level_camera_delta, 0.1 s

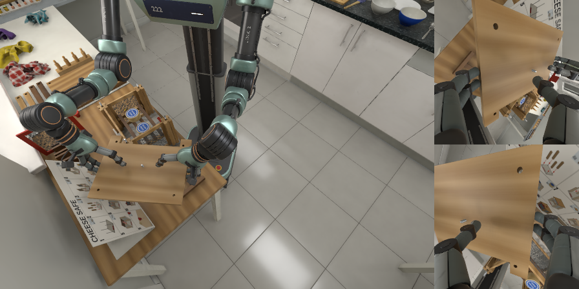R -376 640 304, 34 93 -14, -94 35 3, 89, tips 0 -54 146, 12 53 147, -12 53 147. L -148 628 281, -61 79 4, -79 -62 5, 90, tips 0 54 145, 12 -53 147, -12 -53 147. Base. Camera 1734, -2 86 51, 100 2 0

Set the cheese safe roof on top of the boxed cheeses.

R513497501500499497485t500500500i500478500m500479500 L495496503500500504485t500500501i500517501m500520501 B485531442
